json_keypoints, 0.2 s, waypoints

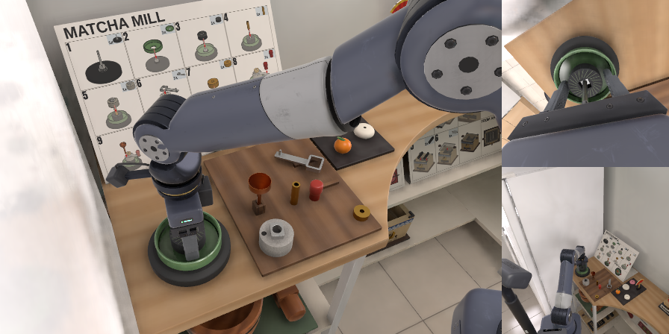R 601 -128 47, -1 0 -100, 40 -91 0, 68. Camera 453 244 596, 9 -70 -71, -99 -14 1
{"arm": {"points": [601.6, -127.1, 167.2, 583.1, -87.4, 47.1, 618.7, -167.9, 47.3]}}

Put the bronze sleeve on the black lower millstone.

{"arm": {"points": [599.8, -128.9, 191.6, 581.5, -89.2, 71.4, 617.1, -169.8, 71.7]}}
